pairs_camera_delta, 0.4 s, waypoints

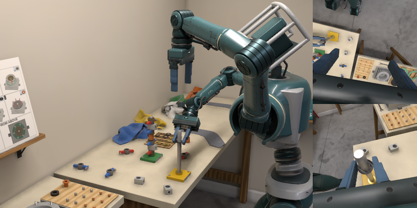R 98 157 1617, -36 76 -53, -89 -12 43, 33. L 83 -68 1260, 0 96 29, -43 26 -86, 110. Base. Camera 1605, 0 -96 -29

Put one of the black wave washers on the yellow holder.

R: position x=-1 y=+67 z=+21 rotation rx=+0.1 ry=+0.1 rz=+0.1 grip=-3 | L: position x=+0 y=+0 z=+0 | base forward=+0 left=+0 turn_left=+0.0
